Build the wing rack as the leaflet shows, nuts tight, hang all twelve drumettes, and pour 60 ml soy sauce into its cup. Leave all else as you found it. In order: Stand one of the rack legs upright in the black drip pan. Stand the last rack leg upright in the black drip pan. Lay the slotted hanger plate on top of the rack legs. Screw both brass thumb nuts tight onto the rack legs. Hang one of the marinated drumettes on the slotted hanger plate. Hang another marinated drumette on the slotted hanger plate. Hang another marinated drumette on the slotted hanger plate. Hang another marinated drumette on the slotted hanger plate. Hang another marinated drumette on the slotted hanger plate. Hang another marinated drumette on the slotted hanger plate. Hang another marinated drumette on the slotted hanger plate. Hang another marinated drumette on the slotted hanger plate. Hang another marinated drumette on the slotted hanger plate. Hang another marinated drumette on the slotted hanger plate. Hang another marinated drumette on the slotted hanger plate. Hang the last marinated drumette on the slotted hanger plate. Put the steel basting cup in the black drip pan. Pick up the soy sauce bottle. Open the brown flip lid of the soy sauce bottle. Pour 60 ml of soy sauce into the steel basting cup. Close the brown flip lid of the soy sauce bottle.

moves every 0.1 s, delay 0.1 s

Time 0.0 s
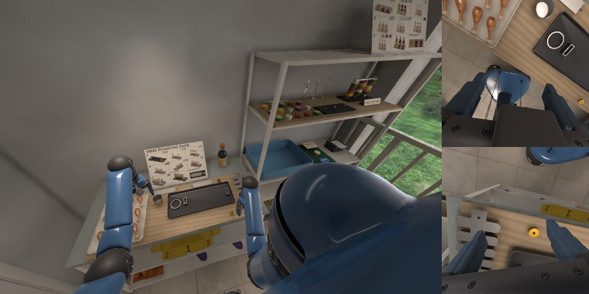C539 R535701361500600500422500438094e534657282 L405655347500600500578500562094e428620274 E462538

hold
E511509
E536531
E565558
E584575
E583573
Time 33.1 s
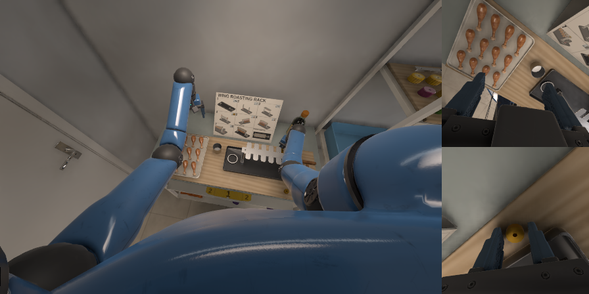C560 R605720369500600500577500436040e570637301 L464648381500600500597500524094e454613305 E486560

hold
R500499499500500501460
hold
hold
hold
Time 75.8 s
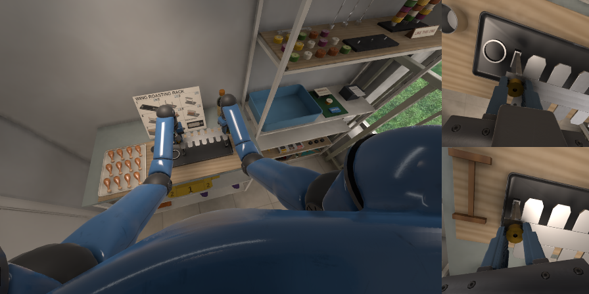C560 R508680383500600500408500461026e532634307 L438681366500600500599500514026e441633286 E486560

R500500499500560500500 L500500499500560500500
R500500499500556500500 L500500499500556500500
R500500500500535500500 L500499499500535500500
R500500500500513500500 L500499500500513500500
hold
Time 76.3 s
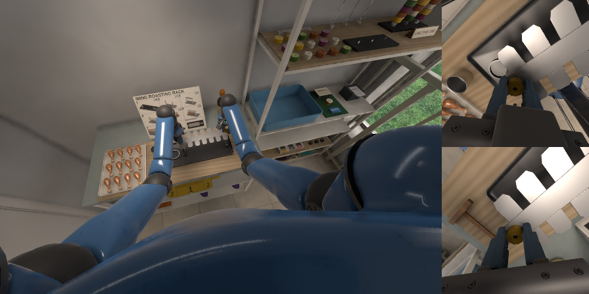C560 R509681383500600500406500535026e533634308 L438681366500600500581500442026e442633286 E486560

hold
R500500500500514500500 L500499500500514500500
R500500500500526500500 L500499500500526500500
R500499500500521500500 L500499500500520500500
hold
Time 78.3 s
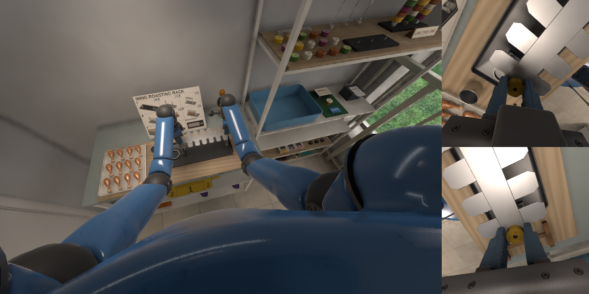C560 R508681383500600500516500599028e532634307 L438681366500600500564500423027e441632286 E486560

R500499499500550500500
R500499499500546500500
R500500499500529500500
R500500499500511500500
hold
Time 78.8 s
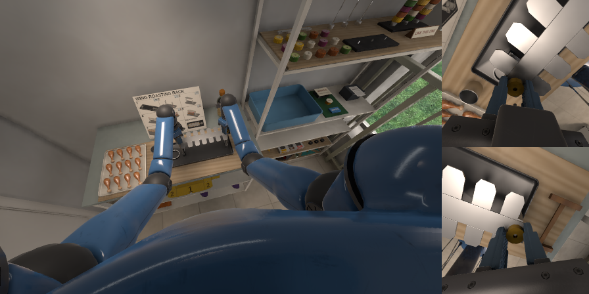C560 R508681383500600500571500571027e532634308 L438681366500600500564500423027e441632287 E486560

hold
R500500499500515500500
R500500499500527500500
R500499499500520500500
hold
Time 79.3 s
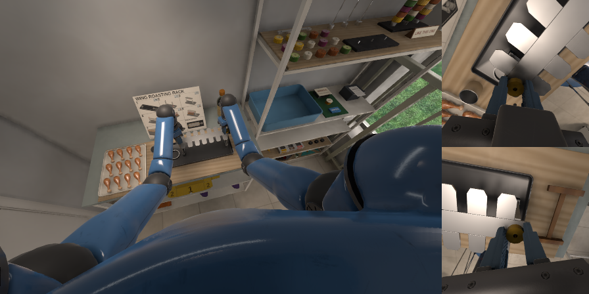C560 R508681383500600500586500550027e533634308 L438681366500600500564500423027e441632287 E486560

hold
hold
hold
R499499500500500500510 L500500499500501500510
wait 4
L500499500500500500500
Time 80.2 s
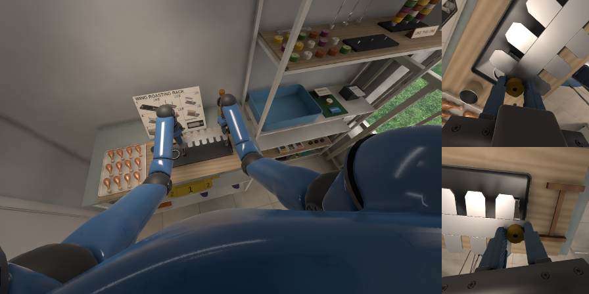C560 R508680383500600500587500549036e532634308 L438681366500600500564500423037e441632287 E486560

hold
hold
hold
R501494499 L500494500
R501488499 L500488499
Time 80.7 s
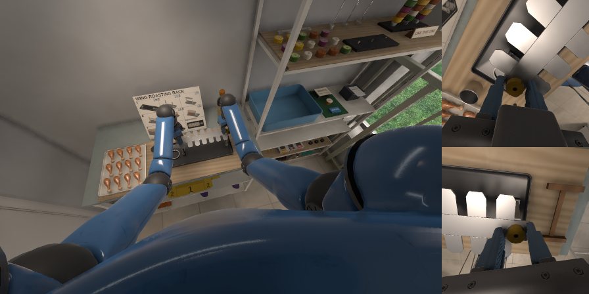C560 R508679382500600500587500550036e532634308 L438680366500600500564500423037e441632287 E486560

R500484500 L500484499
R503483501 L498484497500498500491
R520487505 L484492487500489500500
R539493509 L469503474500478500500
R551499512 L461513466500473500500
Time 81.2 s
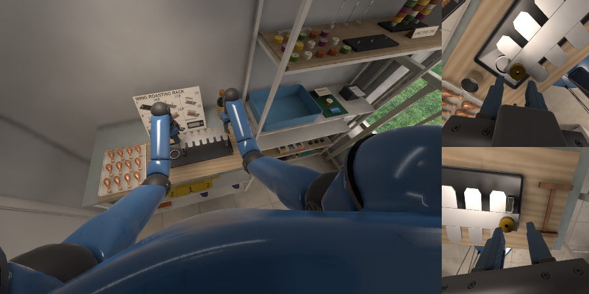C560 R520673385500600500587500550036e536633309 L429676358500600500579500439028e439635282 E486560

R554502513 L457519463500471500500
R545502511 L456523461499470500500
R531501507 L456525461499470500500
R515500504 L456526462500469500500
R504500501 L456527463500469501500
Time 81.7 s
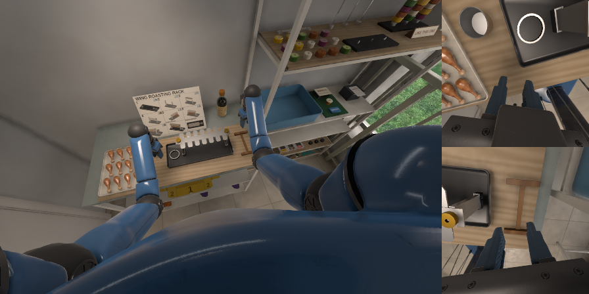C560 R537674390500600499587500550036e544632312 L407688339501600500599499487028e432643265 E486560

L457529463500468501500
L458530463500468500500
L459530465500470500500
L460530467499472501500
L468524474499479501500
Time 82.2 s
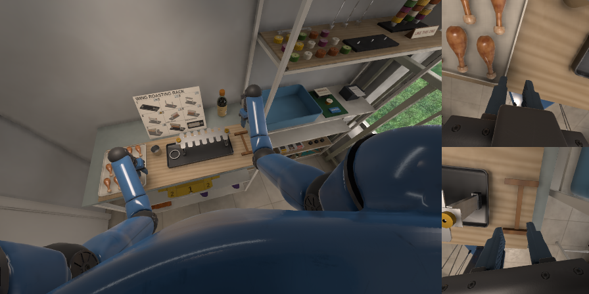C560 R537674390500600500587500550036e544632312 L384704320501600500590499544028e429646254 E486560

L479517482500487500500
L489508491500494500500
L497502497500498501500
hold
hold
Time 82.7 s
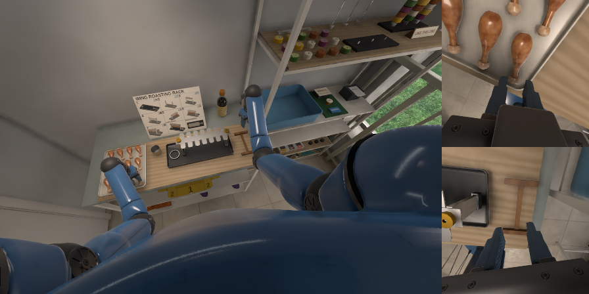C560 R537674390500600500587500550036e544632312 L378709315500600500583500555028e428647252 E486560

hold
hold
L499513500
L499525500
L499524499
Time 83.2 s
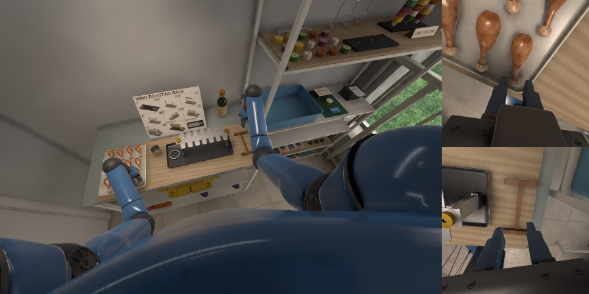C560 R537674390500600500587500550036e544632312 L378716315500600500584500555028e427646253 E486560

L500518500
L500510500
hold
hold
L500499500500500500490
hold
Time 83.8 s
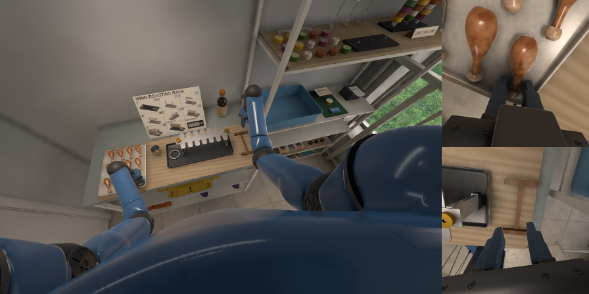C560 R537674390500600500587500550036e544632312 L377719315500600500584500555028e427646254 E486560

hold
hold
hold
hold
L499495501
L498487504500500500496
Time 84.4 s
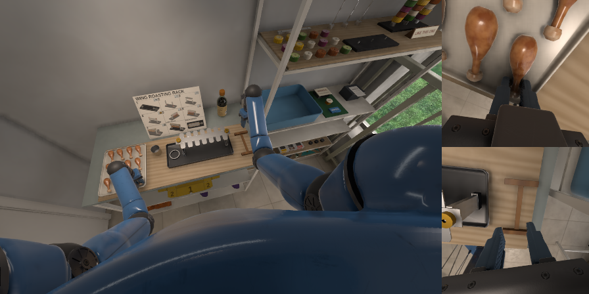C560 R537674390500600500587500550036e544632312 L378719315500600500584500555020e427646254 E486560

L495476508500500500509
L493468510
L492464512
L496465513
L516469516500502500500
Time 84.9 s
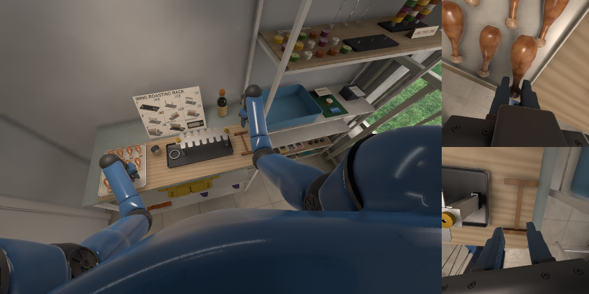C560 R537674390500600500587500550036e544632312 L374704320500600500584500555021e424644258 E486560

L539475519500503500509
L555481521500504500500
L563486521500505499500
L565490520500505499500
L566493519500505499500
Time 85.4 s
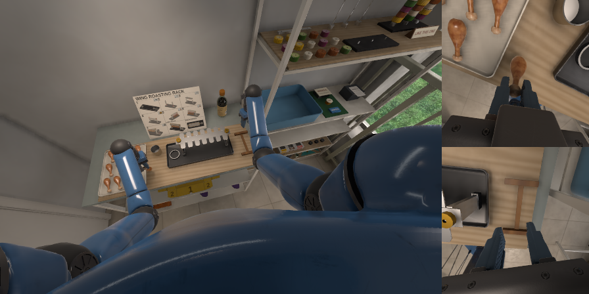C560 R537674390500600500587500550036e544632312 L403692332500600500588500548021e433646259 E486560

L566495517500505499500
L566495516500504499500
L567494516500504500500
L568494516500505500500
L567494516500505499500
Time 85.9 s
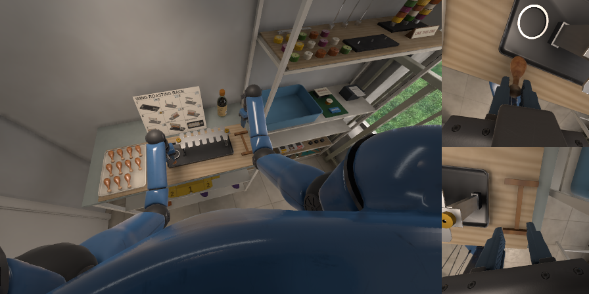C560 R537674390500600500587500550036e544632312 L436689340499600500591501541021e443645263 E486560

L567493517500505499500
L566492518500505499500
L566491519501505499500
L565490521501505499500
L564489523500506499500
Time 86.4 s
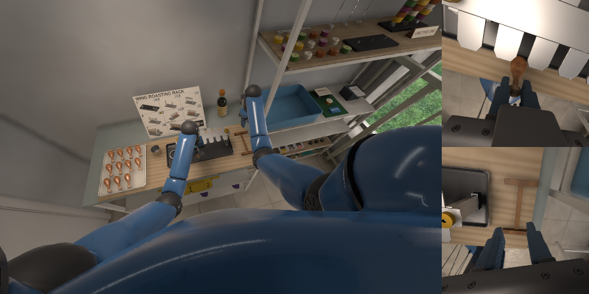C560 R537674390500600500587500550036e544632312 L472685349500600500595500532021e455639275 E486560

L562489527500506499500
L558490530500505500500
L543493526501503500500
L526496518501502499500
L510499509
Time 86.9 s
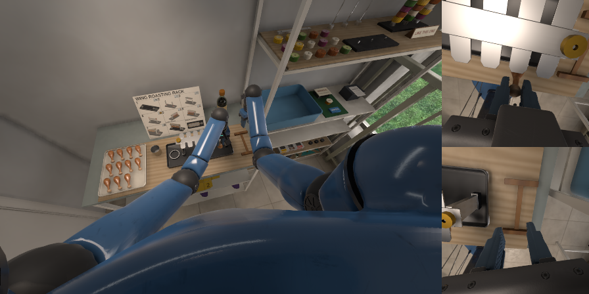C560 R537674390500600500587500550036e543632312 L501681363499600500597501524021e469624290 E486560

L502499503
hold
hold
L497500511
L495501521
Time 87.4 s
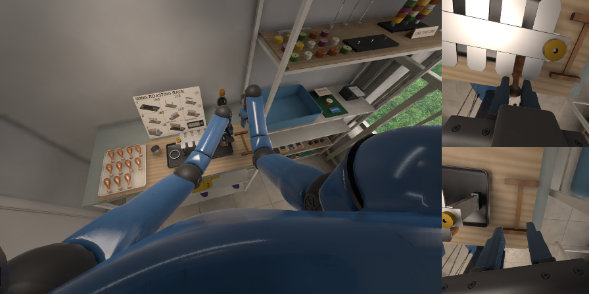C560 R538673390500600500587500550036e544632312 L503681365500600500597500524021e471622293 E486560

L494501523
L495502520500500500510
L497500512501500500507
hold
hold
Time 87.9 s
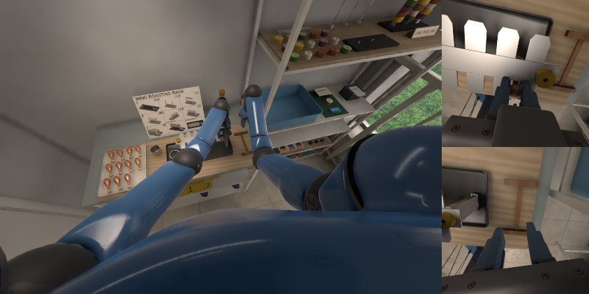C560 R537674390500600500587500550036e544632312 L500681374500600500597500524028e471614300 E486560

hold
hold
hold
hold
hold
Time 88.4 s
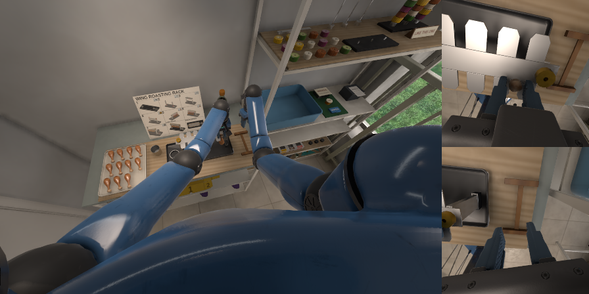C560 R537674390500600500587500550036e544632312 L500681374500600500597500524028e471614300 E486560

hold
hold
hold
hold
hold
